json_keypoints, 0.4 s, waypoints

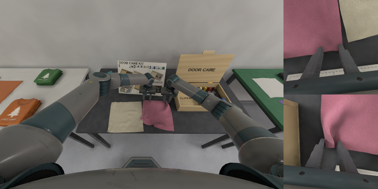R 641 -221 16, 0 -1 -100, 5 100 -1, 33. L 655 -47 17, 0 0 -100, 9 100 0, 41. Base. Head 0 52. Camera 133 -2 771, 61 0 -79, 0 -100 0
{"right": {"points": [640.9, -220.1, 135.9, 639.7, -247.5, 16.1, 642.3, -194.2, 15.8]}, "left": {"points": [655.3, -46.9, 137.3, 658.0, -16.7, 17.2, 652.5, -77.8, 17.4]}, "base": [0.0, 0.0, 0.000], "head": [0.000, 0.906]}

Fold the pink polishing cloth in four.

{"right": {"points": [640.8, -220.0, 136.6, 639.7, -247.4, 16.8, 642.3, -194.0, 16.5]}, "left": {"points": [655.8, -46.8, 132.0, 658.5, -16.6, 11.9, 653.0, -77.7, 12.1]}}
